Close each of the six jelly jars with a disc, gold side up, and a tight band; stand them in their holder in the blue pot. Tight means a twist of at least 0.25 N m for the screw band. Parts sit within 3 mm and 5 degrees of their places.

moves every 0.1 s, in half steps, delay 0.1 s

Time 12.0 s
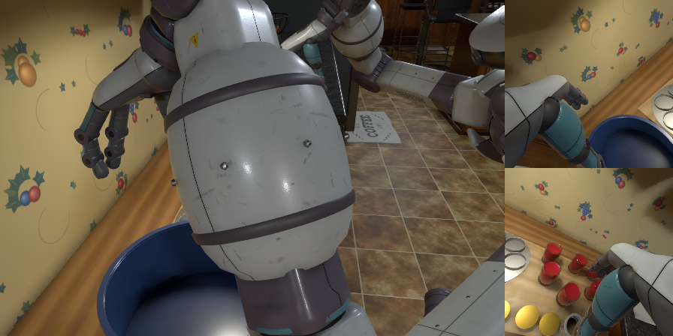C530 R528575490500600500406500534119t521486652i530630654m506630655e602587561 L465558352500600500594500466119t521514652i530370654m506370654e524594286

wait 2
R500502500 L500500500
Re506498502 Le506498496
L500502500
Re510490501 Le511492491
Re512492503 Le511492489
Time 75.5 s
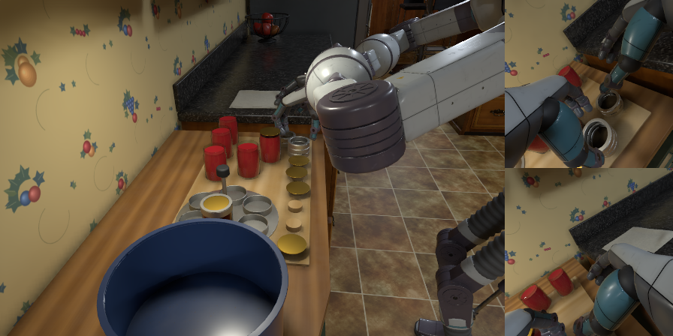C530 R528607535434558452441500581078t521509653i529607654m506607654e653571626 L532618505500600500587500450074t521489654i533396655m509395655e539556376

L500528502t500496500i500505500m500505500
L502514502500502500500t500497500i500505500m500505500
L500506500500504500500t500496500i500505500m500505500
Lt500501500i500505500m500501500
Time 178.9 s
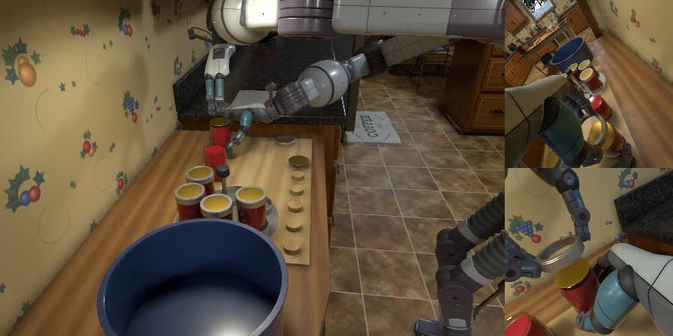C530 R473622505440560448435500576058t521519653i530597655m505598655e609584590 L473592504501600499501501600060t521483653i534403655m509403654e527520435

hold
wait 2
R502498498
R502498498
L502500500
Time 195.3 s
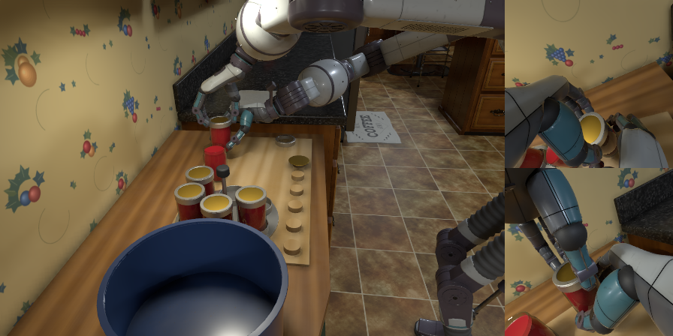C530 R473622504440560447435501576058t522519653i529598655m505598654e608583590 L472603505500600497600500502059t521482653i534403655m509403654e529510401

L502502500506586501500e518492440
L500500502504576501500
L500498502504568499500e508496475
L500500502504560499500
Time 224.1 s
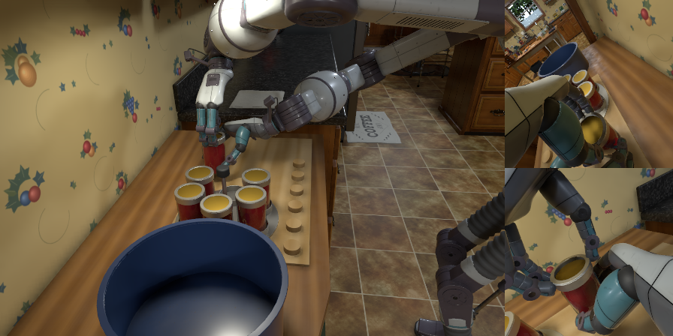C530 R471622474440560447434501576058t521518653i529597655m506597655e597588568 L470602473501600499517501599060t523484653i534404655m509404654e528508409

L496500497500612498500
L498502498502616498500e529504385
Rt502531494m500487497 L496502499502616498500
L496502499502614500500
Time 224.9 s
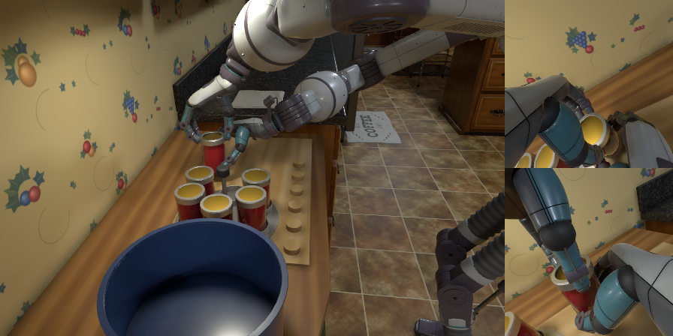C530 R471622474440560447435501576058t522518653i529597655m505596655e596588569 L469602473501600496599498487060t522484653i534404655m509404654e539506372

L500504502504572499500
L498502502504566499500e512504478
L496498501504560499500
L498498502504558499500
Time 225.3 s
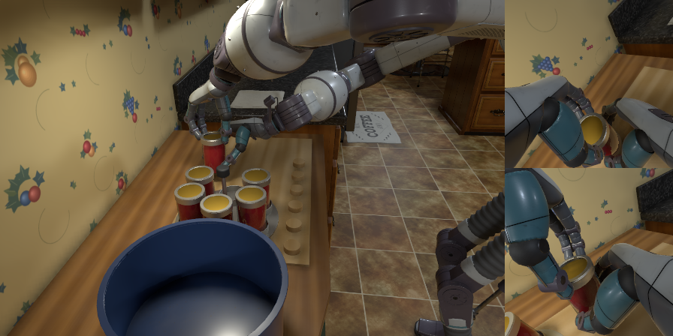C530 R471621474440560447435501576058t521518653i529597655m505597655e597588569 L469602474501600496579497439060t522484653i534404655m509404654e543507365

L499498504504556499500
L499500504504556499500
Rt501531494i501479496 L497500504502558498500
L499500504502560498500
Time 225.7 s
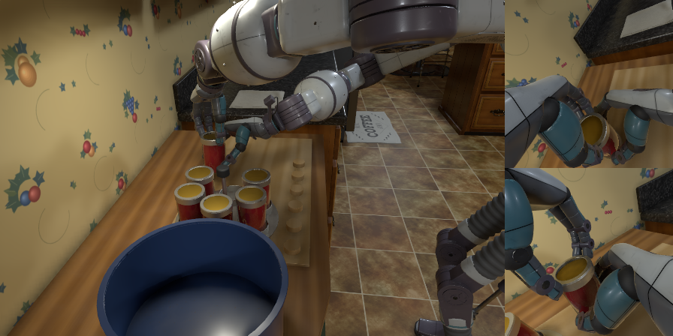C530 R471621474440560447435501576058t521518653i529597655m505597655e596588569 L469602474500600496549497413060t522484653i534404655m509404655e543512364

L499498504504562499500
L501500504502566498500
L501500504502578498500e471538550
L503500505501588496500
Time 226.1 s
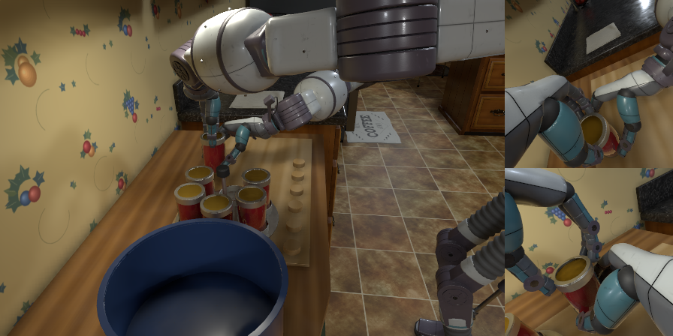C530 R471621474440560447435501576058t521518653i530597655m505597655e596588569 L469602474499600497507497400060t522485653i534404655m509405655e540521367

L503500505501600496500e458528592
L503500505501610496500
L503500505501616496500e456514629
L505500505499616496500
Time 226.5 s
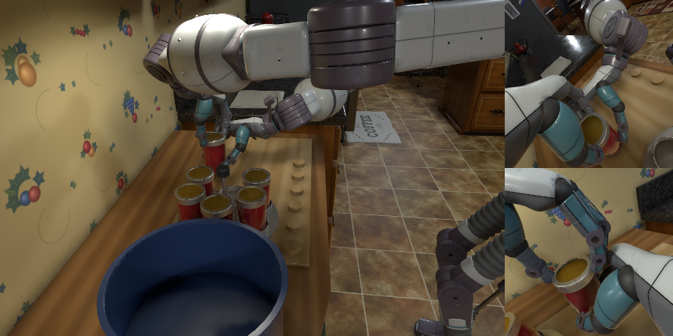C530 R471621474440560447435501576058t520518653i530597655m505597655e596587569 L470602474498600498443498418060t522484653i534404655m509405655e533527383

L506498503496616497500e471500627
L506498501496614497500
L504498501496596497500e487490589
L504498501496572497500
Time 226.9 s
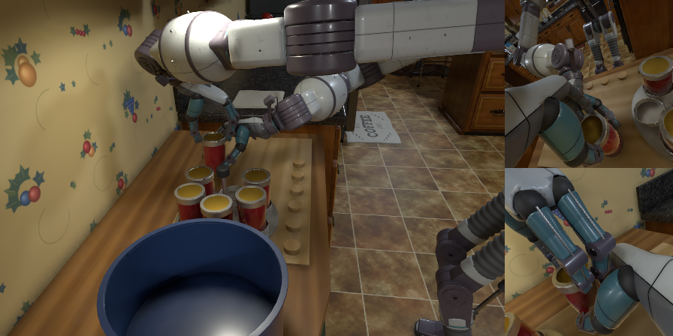C530 R471621474440560447434501576058t520518653i530597655m505597655e596587569 L470603474499600500401499485060t522484653i534404655m509404655e527528406

L502498500496540499500
L502498500496516499500
hold
hold
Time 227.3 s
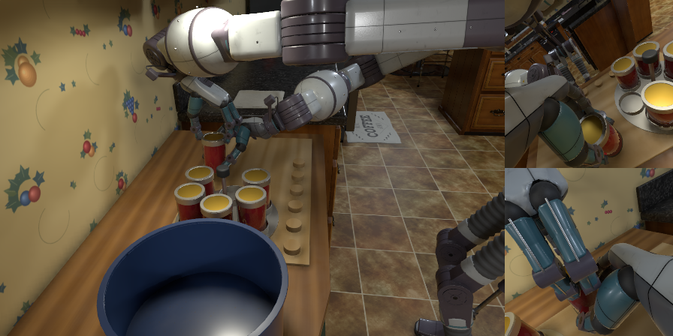C530 R471621474440560447434501575058t520518653i530597655m505597655e597588569 L471603474500600499402500519060t522484653i534404655m509404655e526527414

Rt503531494 L502498502500502500500t500483498i499507499m500508498
L502498502500506500500t500494500i500503500m500503500
L502498500500506500500t500501500i500499500m500499500
L500498500500502500500
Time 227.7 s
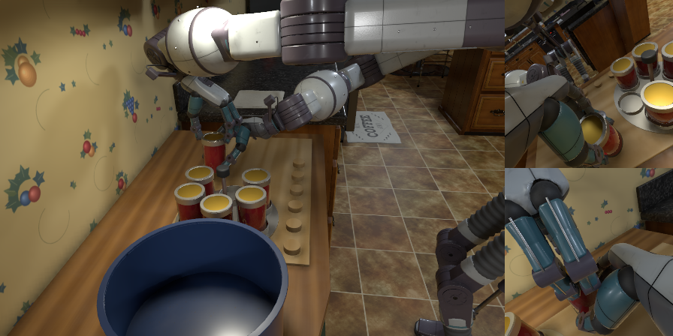C530 R471621474440560447434501576058t520518653i530597655m505597655e597588569 L471603474499600498402500521061t523484653i534403655m509404655e526527414

L500494500500480500500t499500500i500499500
L500488502500454500500t499500500m500499500e502498476
L498484502500424500500t500502500i500498500m500497500e509498449
L498484502502402502500t500506500i499493500m500492500e511498421
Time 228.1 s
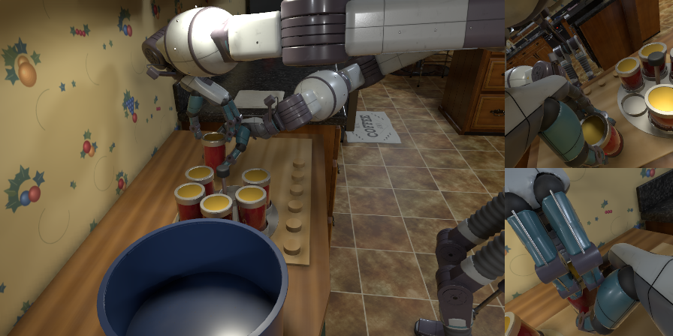C530 R471621474440560447434501575058t520518653i530596655m506597655e596588569 L471602474499600498400500507064t522486653i534401655m509403655e526527412

L496490499502388502500t499507500i499491500m500491500e520500394
L498494500504384503500t499504500e526498379
L498498500504384501500t499500500i500498500
Rt504531494 L496496499504386503500e543486373
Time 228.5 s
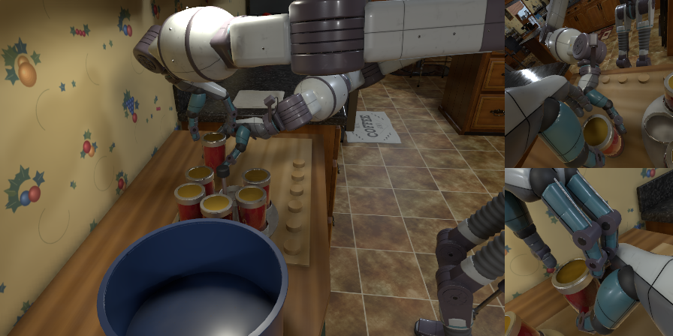C530 R471621474440560447434501575058t520518653i530596655m506597655e596588569 L470600475499600496421497439079t522492653i533393655m509394655e529527395

L496498497504392503500
L498498498506400503500e545472400
L500498498506410503500
L500498498506422503500
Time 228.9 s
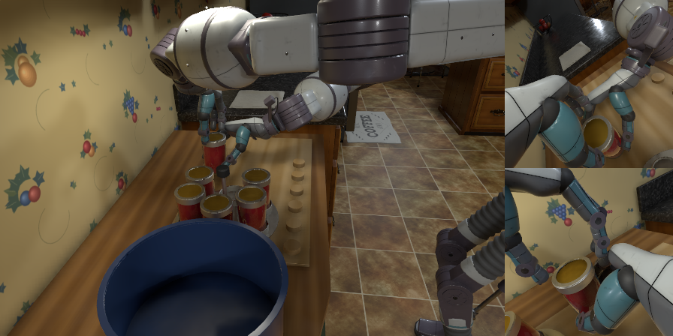C530 R471621474440560447434501575058t520518653i530596655m506597655e596588569 L469600475501600495485496401078t521491653i534393655m509393655e537523373

L500498498503432505500e525464460
L498498498501436504500
L500498500501438504500
L502500498502442502500
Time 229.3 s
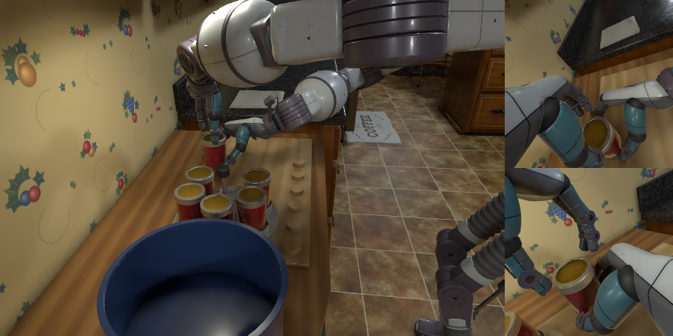C530 R471621474440560447434501575058t520518653i530596655m506597655e596588569 L468599474501600497536497407078t521491653i534393655m509393655e542515364

L502500498500444502500e507480493
L500500498500442502500e503498496
L501502496500438502500
L501500496499436504500
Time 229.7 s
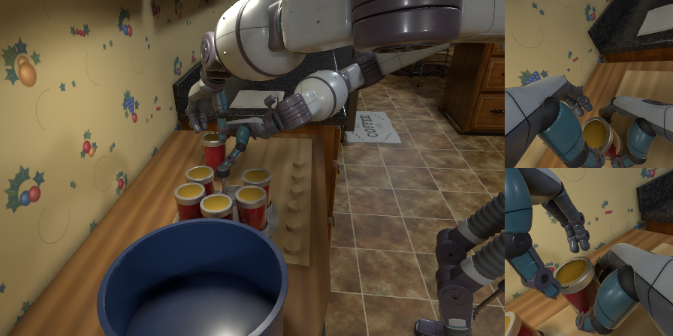C530 R471621474440560447434501575058t520518653i530596655m506597655e596587569 L469600474501600498570497429078t521491653i534393655m509393655e543511363

L500496498499436504500
L500498498497428504500
L500500498498416502500e473492550
Rt505531494i499480496 L502500498498406502500
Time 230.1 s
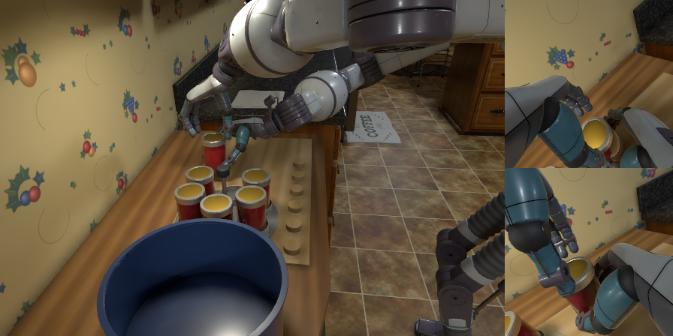C530 R471621474440560447434501575058t520518653i530596655m506597655e596588569 L469599473501600499595498468078t521491653i534393655m509393655e542511365

L502500498497396504500e462486585
L504500499495388503500
L506498501496386501500e457498612
L506500501494392499500
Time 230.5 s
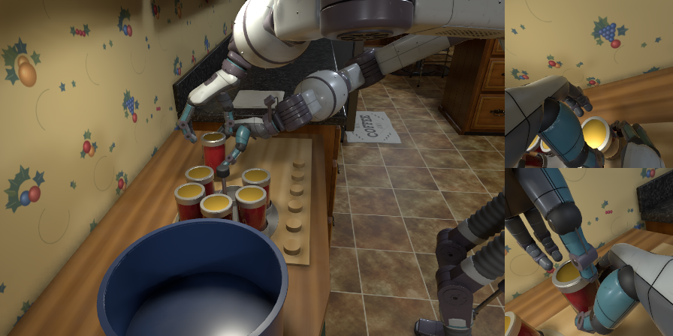C530 R471621474440560447434501575058t522518653i529597655m505596655e596587569 L469599473501600500592499538078t521491653i534393655m509393655e535509380

L506500501494412499500
L504498501494438499500e481510566
L504500499496468499500
hold
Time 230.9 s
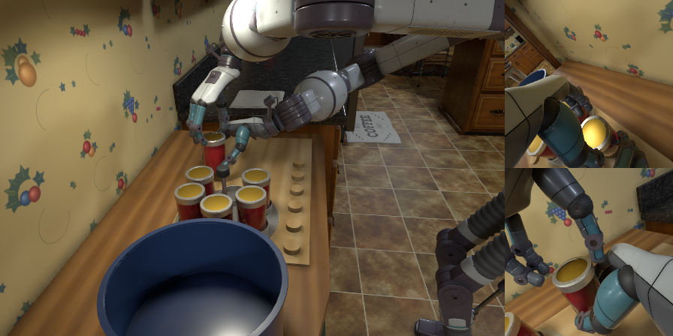C530 R471621474440560447434501575058t522518653i529597655m505596655e596588569 L470600473501600500552500585078t521491653i534393655m509393655e530512396

hold
Rt502532494
L500504502t500498500i500501500m500503500
L501516504t500494500i500505500m500506500
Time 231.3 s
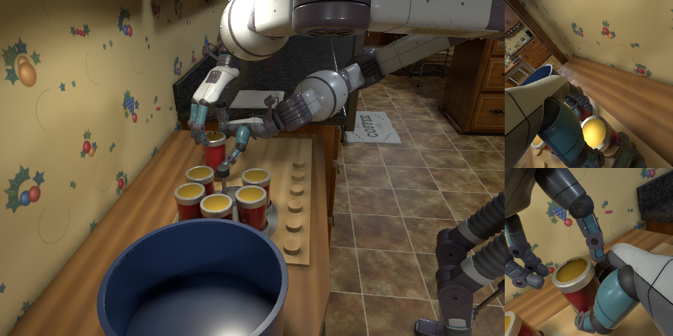C530 R471621474440560447434501575058t522518653i529597655m505596655e596588569 L470599472501600499548501588078t521491653i534393655m509393655e529512398

L501524504t500491500i500508500m500509500
L501516504500502500500t500489500i500510500m500510500
L502504502500510500500t500490500i500510500m500506500
L502500500500526500500t500501500i500501500m500501500e505490483
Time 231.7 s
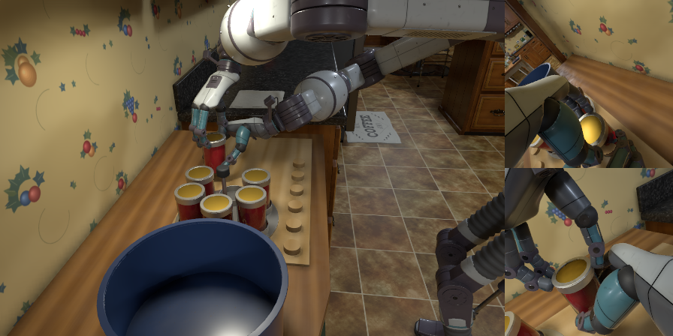C530 R471621474440560447434501575058t521518653i529596655m505596655e596588569 L470603473501600498549501587062t521484653i534401655m509401655e529514399

L500500500500546500500t501489499i499505499m500506498
L498500500500572500500t501477497i499510499m500512497e518486438
L498500500502596498500t502470494i499514498m499514496e529486414
L500500500502610498500
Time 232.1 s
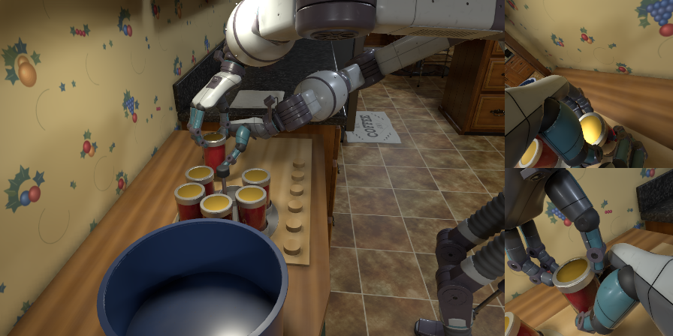C530 R471621474440560447434501576058t521518653i529597655m505596655e596588569 L470603474501600497573501568060t521483653i533402655m509403654e531512393

L500500500502612498500t502469494i499516497m500516496e542498393
L500502502504608499500
L500500502504602499500e538504421
L500500502504590501500e530494444
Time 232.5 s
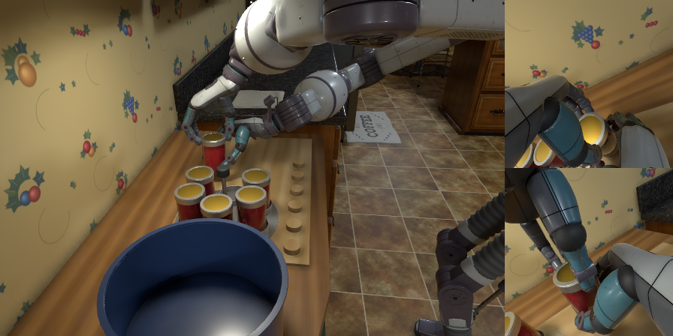C530 R471621474440560447434501576058t522518653i529597655m505596655e596587569 L470603474502600496600498499059t521483653i534404655m509404654e538511374

L500498502504576501500
L502498502504568499500e514498476
Rt501531494 L500498502504564499500
L498498502504560499500
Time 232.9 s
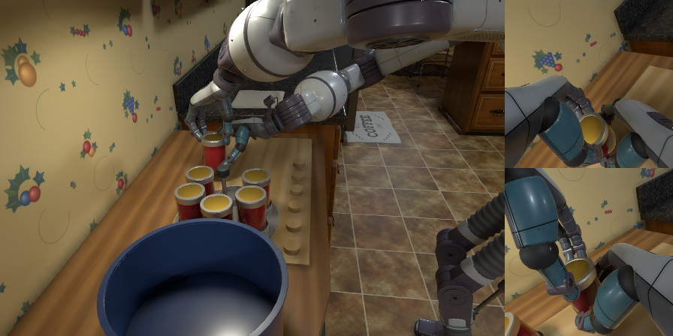C530 R471621474440560447435501576058t521518653i529597655m505596655e596588569 L470604474501600496583497445059t521483653i534404654m509404654e542509365

L498502502504558499500
L499498504504556499500e500546490
L499498504504558499500e497570491
L501498504504562499500e494584497
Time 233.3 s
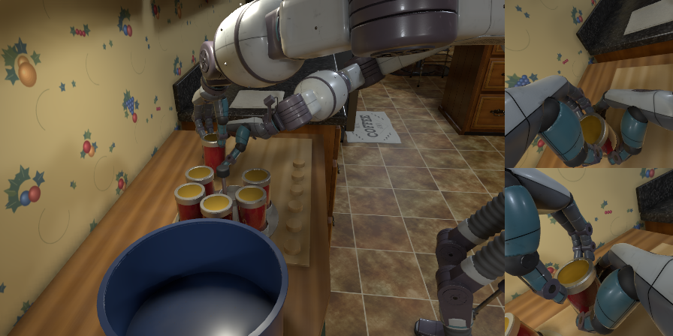C530 R471621474440560447435501576058t520518653i529597655m505597655e597588569 L470604474500600496554497416059t521483653i534404654m509404654e543513363

L501498504504564499500e490586509
L501500504502566498500e486584522
L501496504503578496500e481588543
L503498505503590496500e470584568
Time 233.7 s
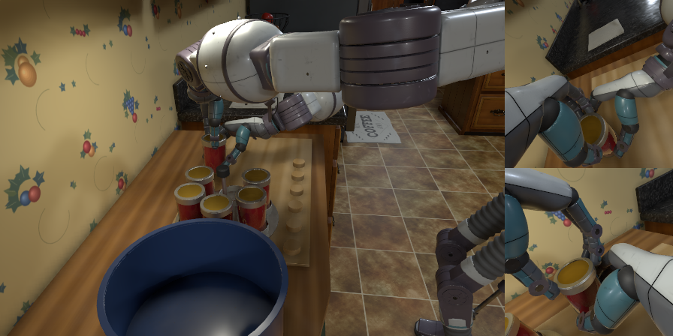C530 R471621474440560448435501576058t520518653i529597655m505597655e596588569 L470604474499600496512496401059t521483653i534404654m509404654e541530365

L503500505503600496500
L503502505501604496500t503469494i498514498
L503498505501596496500
L505498505501576494500e469500588
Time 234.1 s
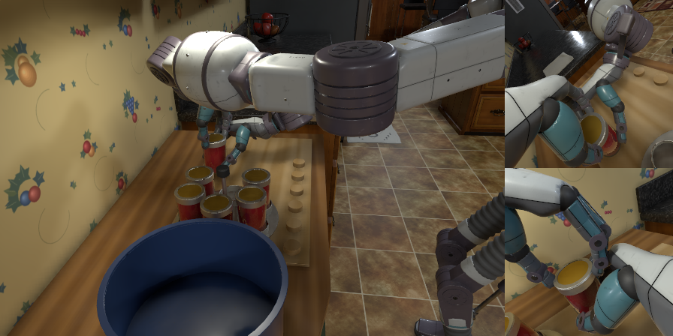C530 R471621474440560448435501576058t520518653i529596655m505596655e597588569 L470604474498600498448497414059t524483653i534404654m509405654e535541380

L508498503499550496500t494469494m500512497
Ri501482497m501490498 L506498501499526496500t489469494i500516498m501510497
hold
Lt486469494
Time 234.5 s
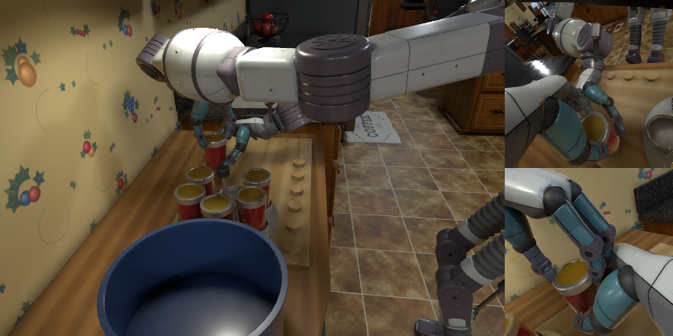C530 R471621474439560449436500577058t523516654i528595654m505594654e596588568 L470604474499600498421498438057t532483653i533403655m507407654e531541392

Rt498534493m502491499 L506500501500506498500
Lt485469494
hold
R500500498t498517498i500491499m500495499
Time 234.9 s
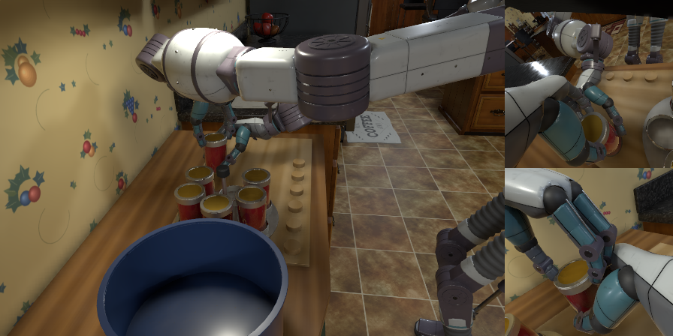C530 R471621474439560449436500577058t524516654i529594654m506594654e596588568 L471604474499600498421498439058t528483653i534403655m507406655e531541392

Rt500499500i499500500m499500500 L504500501500508498500t488469494i499515498m502512497
Ri500501500 L502500502500510500500
Rt499499500m500501500 L502500502500512500500
Ri501500500 L503498505500510500500t497469494i498513498m502515496
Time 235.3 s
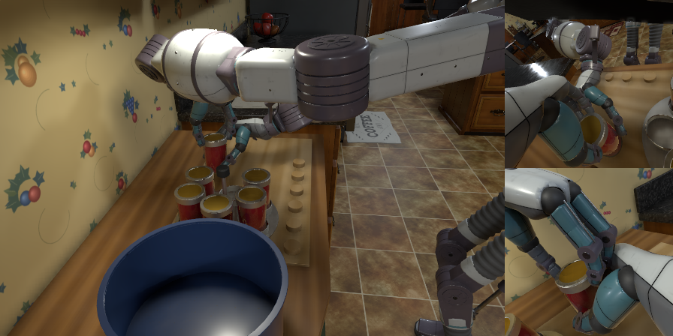C530 R471621474439560448436501577062t525514654i528597654m505596654e597589568 L471604474500600498420499440058t518483653i535405655m508404655e531541393

Rt499499500m500501500 L504498503500508500500t501469494m501516495
R511490508t500496500i500503500m500505500 L505486497500500500500t504469495
R527474523t499495499i500508500m501510500 L511468484500486500500
R543458546t499495499i501511500m501511500e524480561 L521460457500472500500
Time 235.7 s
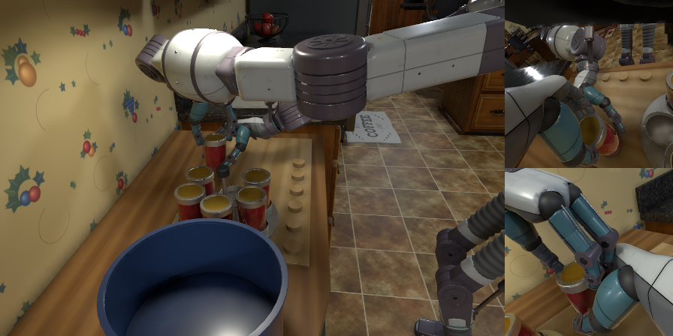C530 R472621474440560447435501576065t523513654i529599654m505598654e597588569 L471604474500600498417499444058t514482653i536405655m509403655e530542394

R558450568500500500500t498498499i501506500m501506500e537474581 L535474423502464500500t506469495i497513498
R558452587m500501500e549476593 L543490400504460501500
R554464600500502500500i500499500e559482595 L546504392504458499500t507469495
R547474609500502502500e563482594 L542506406506462499500
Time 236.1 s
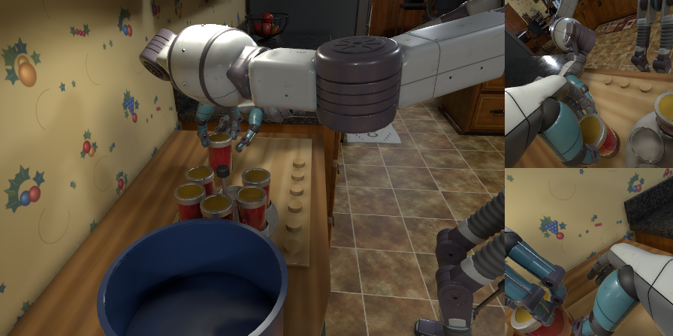C530 R482611487439560447435501576079t522509653i530608654m506607654e604584584 L476599461499600498432498427058t516483653i536405655m509403655e538540373

R542480614498502502500e570480591 L532506428506470499500
R541486616498502502500e575480586 L522504455504480499500
R539484618498502502500e578476582 L509498481
R539484616498502502500e581474576 Lt505469494i496514497
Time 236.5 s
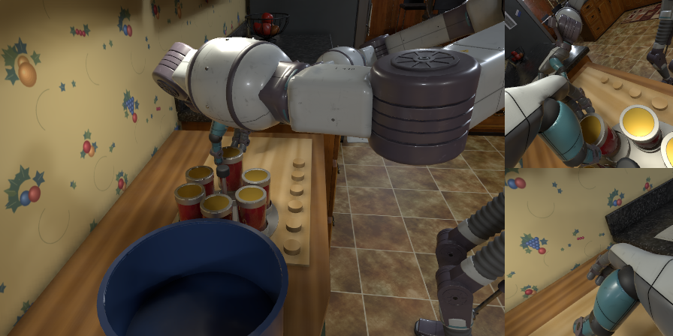C530 R491607509437558448436500577078t522509653i530607654m506607654e618580602 L483601445499600501450500414058t519483653i536404655m509404655e550539352

R539486616498504502500e581472572
R540484614e584470569
R540484614500502502500e587468563
R540482612500502502500e587466559
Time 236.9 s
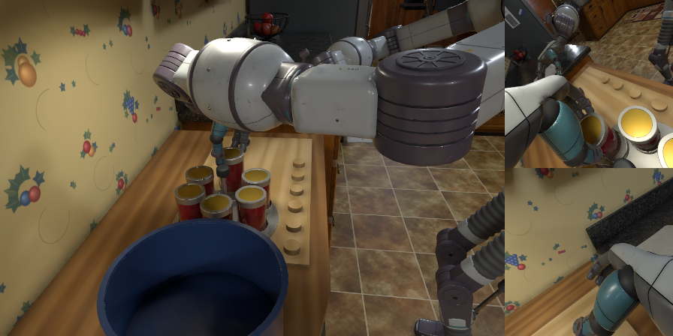C530 R499604532436557449438501579078t522509653i530607654m506607654e635575617 L483601445500600501450501413059t520483653i535404655m509404655e550539352

R540482614498504502500e588462553
R540486612498504502500e587464549
R538482612e588460543
R536486599500502502500e577466535
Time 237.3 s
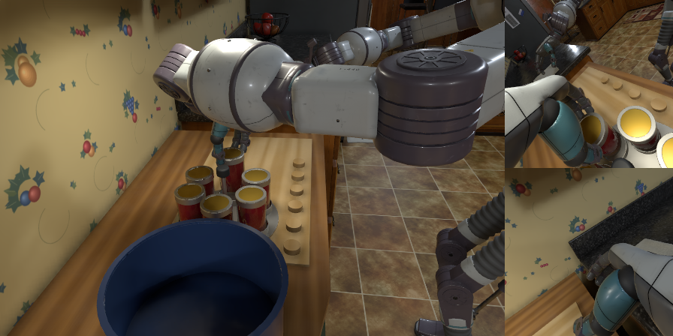C530 R508600555434555450440500580078t522509653i530607654m506607654e653568627 L483601445500600501450501413059t521483653i535404655m509404655e550539352

R528484578e560470526
R518494548e538482514
R507496521e517492507
Re504498501
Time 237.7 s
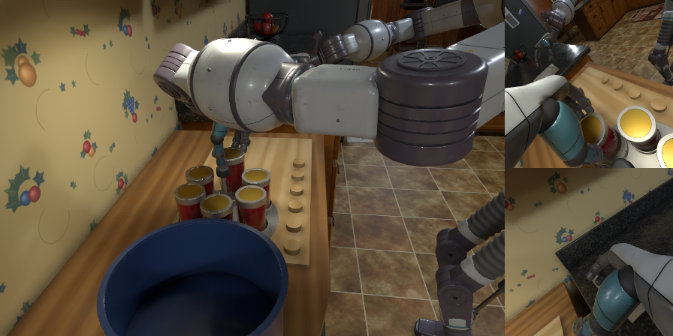C530 R514597572433555450441500581078t521509653i530607654m506607654e666562633 L483601445500600501450501413059t521483653i535404655m509404655e550539352

hold
R500498500500502502500
hold
R502500500
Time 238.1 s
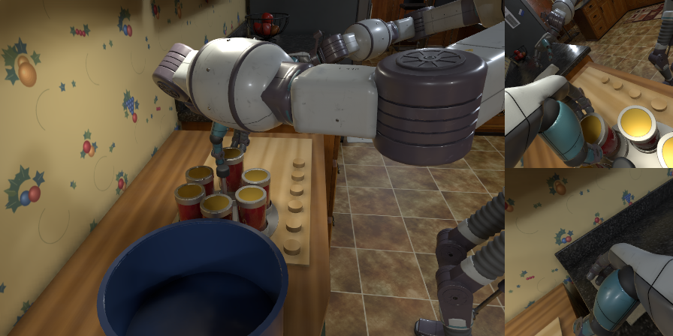C530 R514597572432555451441500581078t522509653i530607654m506607654e666562633 L483601445500600501450501413059t521483653i535404655m509404655e550539352

hold
Lt504469494m500515496
L500500498
L501512496
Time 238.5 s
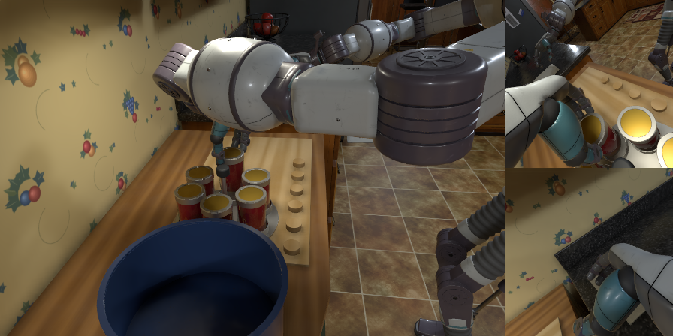C530 R514597572432554451441500581078t522509653i530607654m506607654e667562633 L483601445500600501450501413059t521483653i535404655m509404655e550539352

L499528496
L499538496
L498534498
L500520500
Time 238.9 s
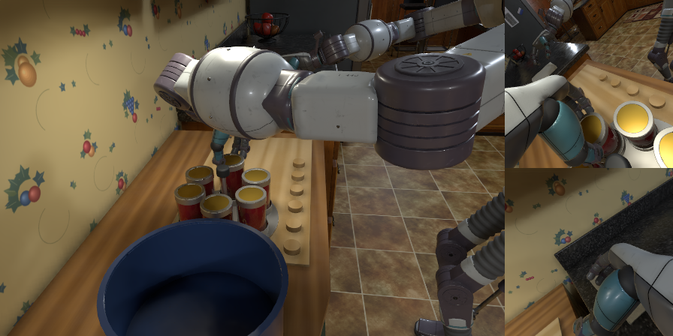C530 R514597572432554451441500581078t522509653i530607654m506607654e667562633 L483607444500600501450501413059t522483653i534403655m508404655e550541352

hold
hold
hold
hold
